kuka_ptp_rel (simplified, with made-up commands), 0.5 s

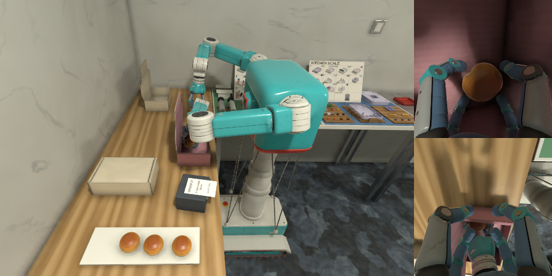R joints 89 58 -75 124 92 -81 -51, 384 -154 167, 10 6 -99, -72 70 -3, 40, tips 0 -27 124, 27 0 123, 0 26 123, -27 0 123. L joints 83 19 -86 97 64 -80 -39, 418 -11 24, 27 1 -96, 71 68 21, 69, tips 0 41 123, 41 0 123, 0 -41 123, -41 0 123. Torso joints 414. Base. Camera 369 881 692, -4 -81 -59, -100 3 3

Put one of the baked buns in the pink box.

L: PTP_REL {A1 3.23, A2 1.86, A3 3.77, A4 2.52, A5 5.16, A6 -3.53, A7 -0.70}
L: GRIP(70.5)
